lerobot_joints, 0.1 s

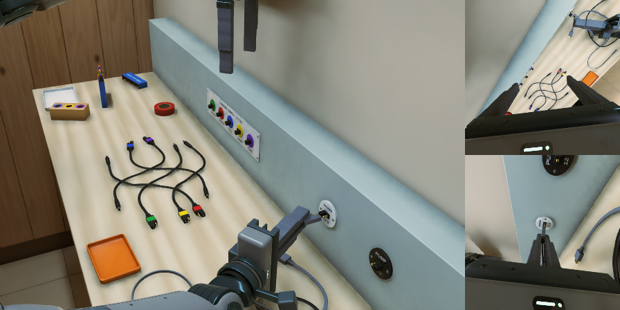R joints 67 15 -106 72 50 29 -69, 687 185 101, 26 97 0, 0 0 -100, 8. L joints 117 63 -101 115 107 -97 52, 507 366 319, 0 0 -100, 0 -100 0, 128. Torso joints 767. Camera 799 -487 617, -29 81 -50, 94 34 0
{"right_j1.pos": 67.3, "right_j2.pos": 14.7, "right_j3.pos": -105.8, "right_j4.pos": 71.6, "right_j5.pos": 50.3, "right_j6.pos": 28.9, "right_j7.pos": -69.1, "right_grip.pos": 6, "left_j1.pos": 117.4, "left_j2.pos": 63.0, "left_j3.pos": -101.0, "left_j4.pos": 114.9, "left_j5.pos": 106.8, "left_j6.pos": -97.0, "left_j7.pos": 51.8, "left_grip.pos": 100, "t1.pos": 766.8}

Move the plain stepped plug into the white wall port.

{"right_j1.pos": 67.5, "right_j2.pos": 13.4, "right_j3.pos": -106.2, "right_j4.pos": 69.5, "right_j5.pos": 50.0, "right_j6.pos": 29.6, "right_j7.pos": -68.2, "right_grip.pos": 0, "left_j1.pos": 117.4, "left_j2.pos": 63.0, "left_j3.pos": -101.0, "left_j4.pos": 114.9, "left_j5.pos": 106.8, "left_j6.pos": -97.0, "left_j7.pos": 51.8, "left_grip.pos": 100, "t1.pos": 766.8}
